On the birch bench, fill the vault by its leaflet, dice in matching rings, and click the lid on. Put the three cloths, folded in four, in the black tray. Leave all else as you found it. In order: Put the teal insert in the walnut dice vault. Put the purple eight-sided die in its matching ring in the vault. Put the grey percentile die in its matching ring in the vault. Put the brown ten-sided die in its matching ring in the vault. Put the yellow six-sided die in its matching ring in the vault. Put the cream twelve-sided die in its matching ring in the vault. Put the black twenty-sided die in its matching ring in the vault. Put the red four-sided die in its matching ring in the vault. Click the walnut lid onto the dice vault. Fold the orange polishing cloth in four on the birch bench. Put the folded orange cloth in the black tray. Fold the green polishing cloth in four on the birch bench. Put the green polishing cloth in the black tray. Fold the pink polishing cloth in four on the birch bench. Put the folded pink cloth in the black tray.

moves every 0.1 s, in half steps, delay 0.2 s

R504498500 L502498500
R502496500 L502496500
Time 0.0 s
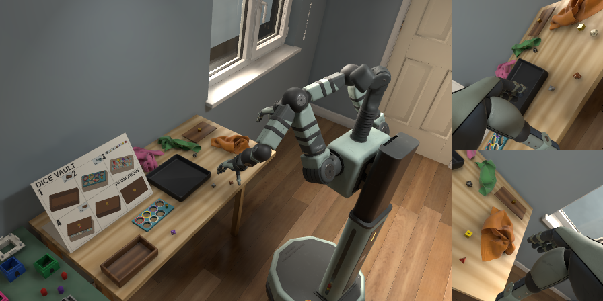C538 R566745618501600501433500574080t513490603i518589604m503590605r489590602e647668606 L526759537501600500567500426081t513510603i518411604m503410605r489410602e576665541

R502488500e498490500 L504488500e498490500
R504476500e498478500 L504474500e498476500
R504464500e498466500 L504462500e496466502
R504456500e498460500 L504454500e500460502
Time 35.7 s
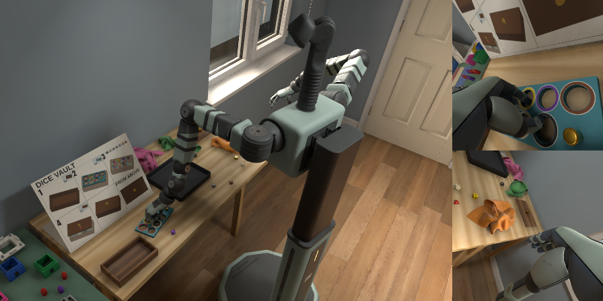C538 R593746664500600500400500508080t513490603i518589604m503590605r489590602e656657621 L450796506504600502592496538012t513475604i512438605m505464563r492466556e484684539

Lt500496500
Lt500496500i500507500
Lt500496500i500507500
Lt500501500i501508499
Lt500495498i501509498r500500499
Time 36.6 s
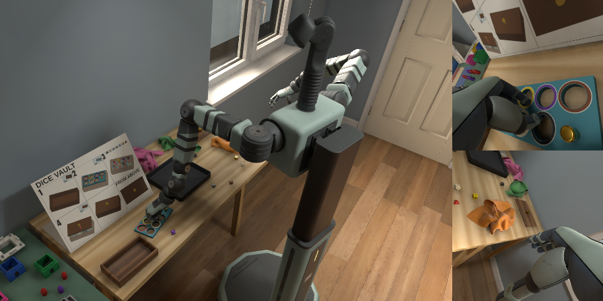C538 R593746664500600500400500508080t513490603i518589604m503590605r489590602e656657621 L450796506504600502592496538004t513470604i513443606m505464562r492466555e484684539

Li503526489r500500498
L500502500m500500497r500500498
L502498500t507477489r500500498
L502496496
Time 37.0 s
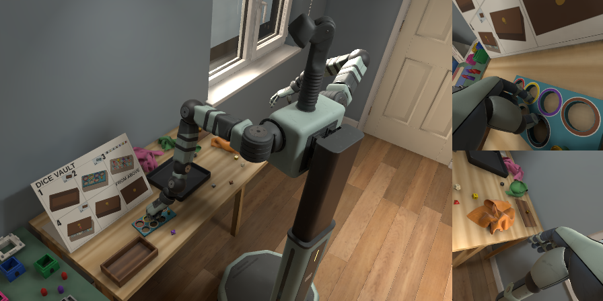C538 R593746664500600500400500508080t513490603i518589604m503590605r489590602e656657621 L450796506504600502592495538001t509468604i518445606m505463558r492466552e484684539

L500494496t509476489i501524490m500500497r500500498
L500490496
L500490498
L500490498i498524489m500499498r500499498
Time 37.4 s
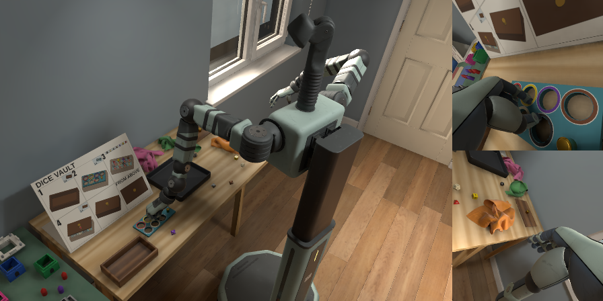C538 R593746664500600500400500508080t513490603i518589604m503590605r489590602e656657621 L451795506505600502592495538002t512469604i518445606m505463555r492466550e484683539

L500490498
L500492498t509476489
L500494498i504523491r500499499
L500494498
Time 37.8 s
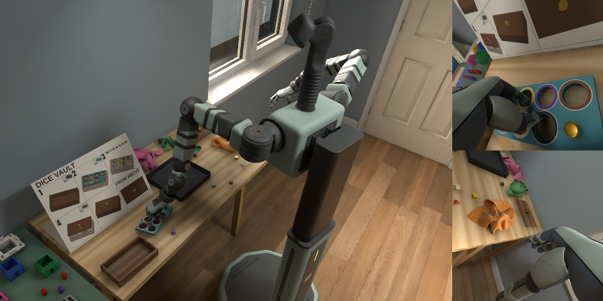C538 R593746664500600500400500508080t513490603i518589604m503590605r489590602e656657621 L451793506505600502592495538003t515469604i512445605m505463553r492465548e484681539

Lt500476489
Li497526489
Lt504477489i494526488
Lt509477488i497526488
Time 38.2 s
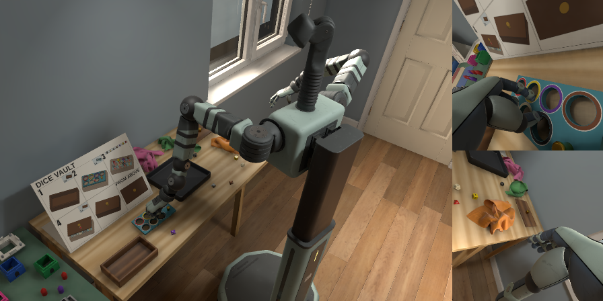C538 R593746664500600500400500508080t513490603i518589604m503590605r489590602e656657621 L451792506505600502592495538001t514468604i523446606m505462553r492464547e484680539

Lt508476488i503524490
L500494498t503476489i504523491
L500486496498498502500
L502476494496496504500t497477489i504524490
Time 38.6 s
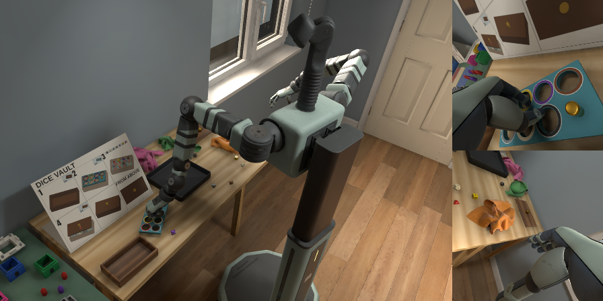C538 R593746664500600500400500508080t513490603i518589604m503590605r489590602e656657621 L451792506505600502592495538002t520468604i512445605m505462553r492464547e484680539

L502468496494496504500
L502466494494496504500
L500466492496496504500i498527488
L497474484496496502500t505477489
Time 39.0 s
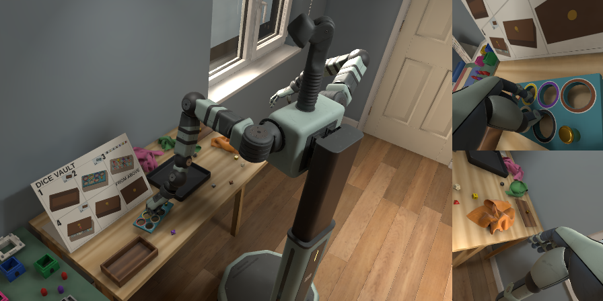C538 R593746664500600500400500508080t513490603i518589604m503590605r489590602e656657621 L450787506502600499591498541002t515468604i521445606m505462553r492464547e485677541

L495482476t509477489
L495490470498498500500i503525490
L491496466
L490498462500498500500t500476489i504524491
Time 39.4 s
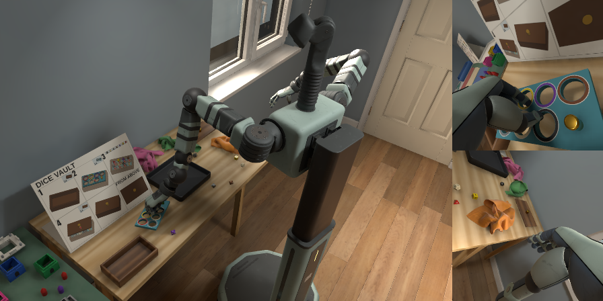C538 R593746664500600500400500508080t513490603i518589604m503590605r489590602e656657621 L450782502501600496590501543002t517469604i512445605m505463553r492464547e486672541

L492500462
L492500462i502525490
L490500462
L490498464500498500500
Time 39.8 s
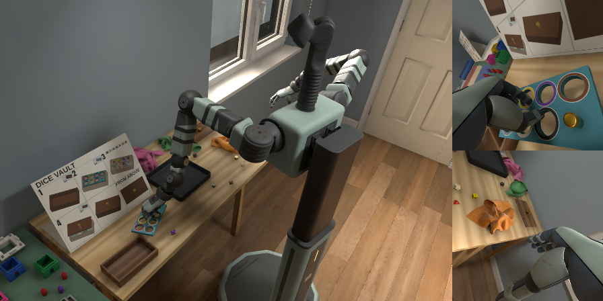C538 R593746664500600500400500508080t513490603i518589604m503590605r489590602e656657621 L448782495501600496590501544002t518468604i515444606m505463553r492464547e482673537

L492498464
L490500462
L490500462t499477489
L492500462e489512484
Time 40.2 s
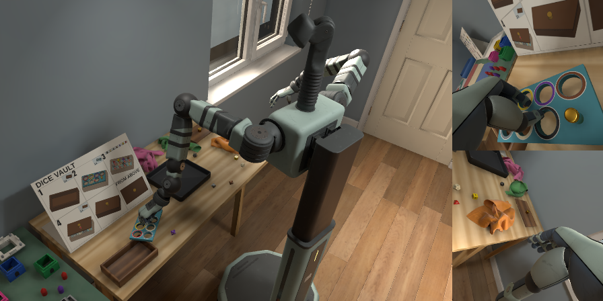C538 R593746664500600500400500508080t513490603i518589604m503590605r489590602e656657621 L446782488501600496589501545002t518468604i512445606m505463553r492464547e479674533

L492498464500498500500e489508482
L490498464e487506479
L490498464
L492498462
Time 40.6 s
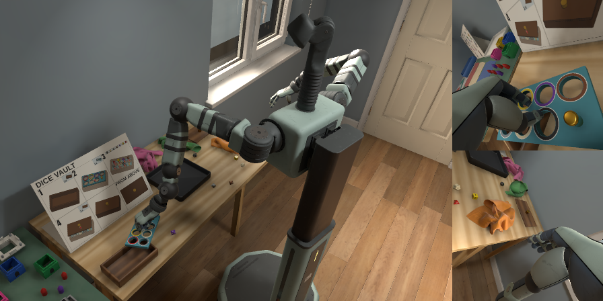C538 R593746664500600500400500508080t513490603i518589604m503590605r489590602e656657621 L444782480501600496589501545002t517468604i512444606m505463553r492464547e476675529

L492500462500498500500
L492500462t499477489i505526489
L492500464
L490498464502498502500
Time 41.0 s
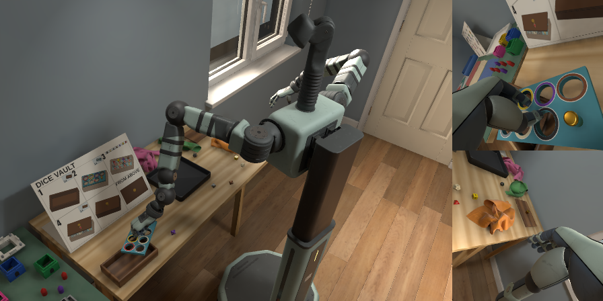C538 R593746664500600500400500508080t513490603i518589604m503590605r489590602e656657621 L442782473501600496589501546002t517468604i512444606m505463553r492464547e473676523

L490498462
L492498464
L492498464
L492498464500498500500t499477489
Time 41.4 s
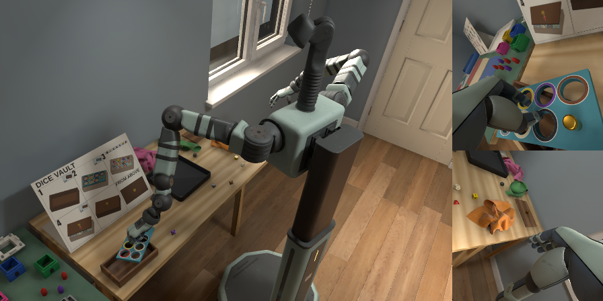C538 R593746664500600500400500508080t513490603i518589604m503590605r489590602e656657621 L440782466501600496588501547002t515468604i512444606m505463553r492464547e470678518

L492498464
L492500464
L492500462
L493498468500498500500
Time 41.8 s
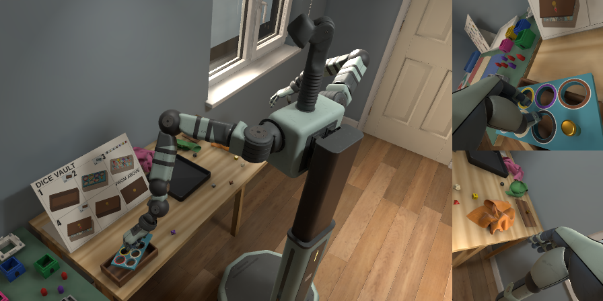C538 R593746664500600500400500508080t513490603i518589604m503590605r489590602e656657621 L438782458501600496588501548002t513468604i512444606m505463553r492464547e468679513

L495498476
L497498486
hold
hold
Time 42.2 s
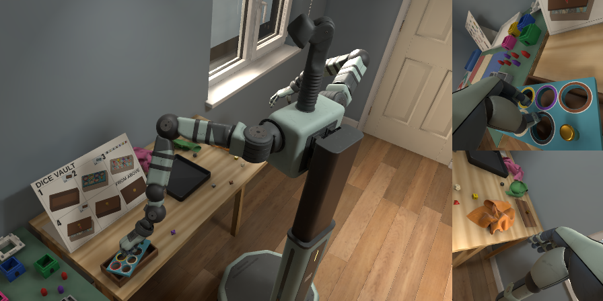C538 R592746664500600500400500508080t513490603i518589604m503590605r489590602e656657621 L437782453501600496587501549002t512468604i512444606m505463553r492464547e467680508

hold
hold
hold
L502498500
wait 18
L502498498500502500500
L502498500502506500500
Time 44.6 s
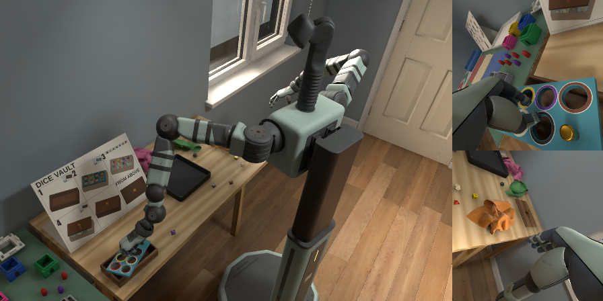C538 R593746664500600500400500508080t513490603i518589604m503590605r489590602e656657621 L437782452501600496587501549002t512468604i512444606m505463553r492464547e467680507

L502500500502508500500
L500500498502510500500
L500500500504512502500
L500498500504512502500
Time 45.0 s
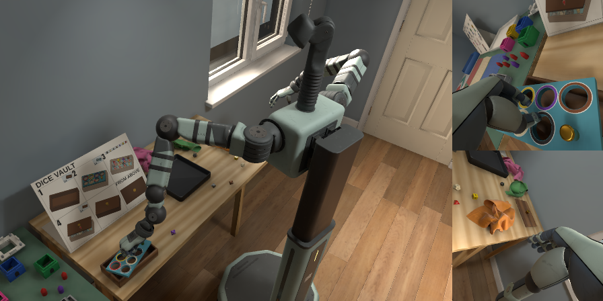C538 R593746664500600500400500508080t513490603i518589604m503590605r489590602e656657621 L437782453501600497589501545002t512468604i512444606m505463553r492464547e467681507

L502498500502510500500
L500500500502510500500
L500500500504510500500
L502500498504512502500e498514498
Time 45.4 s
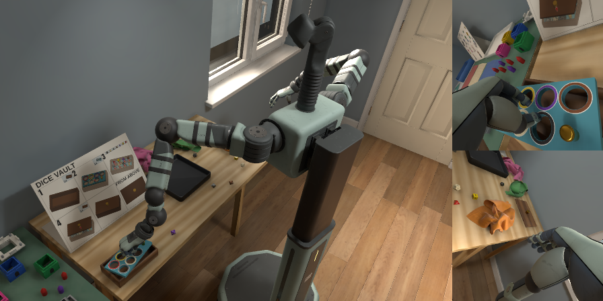C538 R592746664500600500400500508080t513490603i518589604m503590605r489590602e656657621 L437782453500600499593500537002t512468604i512444606m505463553r492464547e466682505

L502500500504512502500t504477489
L500500500504510500500
L500498500504510500500
L502498500502512502500
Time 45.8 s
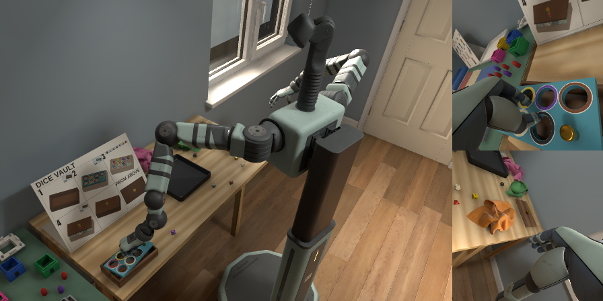C538 R592746664500600500400500508080t513490603i518589604m503590605r489590602e656657621 L436783453500600502596500529002t513468604i512445606m505463553r492464547e466685504

L502500500502512502500
L500500500504510500500
L500500498504510500500
L500500500504510500500
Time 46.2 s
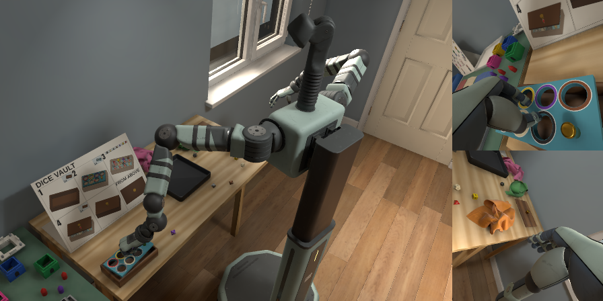C538 R593746664500600500400500508080t513490603i518589604m503590605r489590602e656657621 L436783454499600504598500522002t513469604i512445606m505463553r492464547e466687502

L500502500504510502500
L502506500502508502500
L502510500
L502510500500502500500
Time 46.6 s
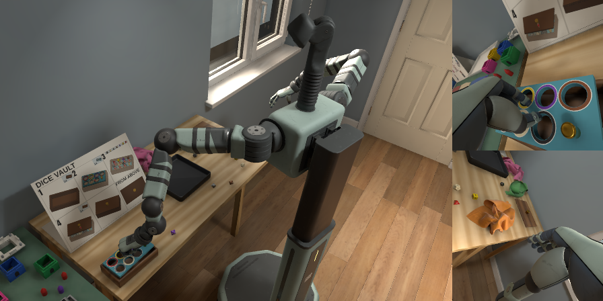C538 R592746664500600500400500508080t513490603i518589604m503590605r489590602e656657621 L436783454499600506599500515002t513469604i512445606m505463553r492464547e466689499

L502506498
hold
hold
hold
